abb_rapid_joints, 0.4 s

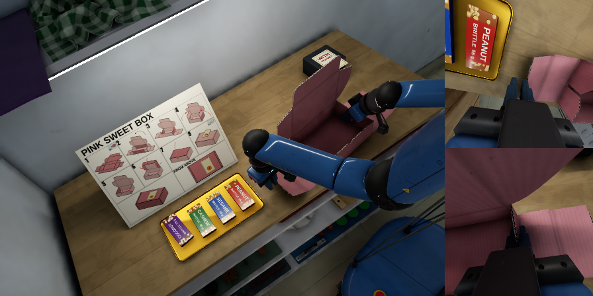R joints -23 -5 80 -22 -44 38, 482 -104 21, 58 -3 -82, -6 -100 0, 7. L joints 11 10 75 6 -87 -15, 481 275 53, 0 -11 -99, -5 -99 11, 11. Torso joints 845. Base. Camera 83 611 927, 55 -30 -78, -66 -72 -19
T_ROB_R: MoveAbsJ [-23.2,-5.3,79.6,-21.6,-44.1,38.2], vmax, fine, tool0;
T_ROB_R: g_MoveTo 6.7;
T_ROB_L: MoveAbsJ [11.5,9.9,75.3,5.9,-86.8,-14.8], vmax, fine, tool0;
T_ROB_L: g_MoveTo 11.3;
Set_torso [845.1];
Set_base [0.0,0.0,0.0];

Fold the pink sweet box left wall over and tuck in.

T_ROB_R: MoveAbsJ [-23.1,-5.1,77.8,-22.6,-42.5,39.4], vmax, fine, tool0;
T_ROB_R: g_MoveTo 0.4;
T_ROB_L: MoveAbsJ [15.3,11.8,71.4,21.4,-90.8,-19.3], vmax, fine, tool0;
T_ROB_L: g_MoveTo 12.9;
Set_torso [844.2];
